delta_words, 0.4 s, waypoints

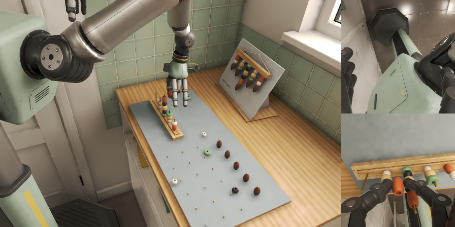R 8 608 889, -20 97 -12, 38 -3 -92, 14, tips 0 -17 144, 23 89 139, 0 15 146, -23 94 137. L -282 247 784, -10 98 -19, 23 -17 -96, 126, tips 0 76 145, 23 -74 147, 0 -74 147, -23 -74 147. Camera 728, 1 63 78, 100 -1 0

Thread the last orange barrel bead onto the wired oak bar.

R left 18 up 44 away 14 cw 18 close 14t500505498i500498501m500492497r500498501 L right 0 tipaway 0
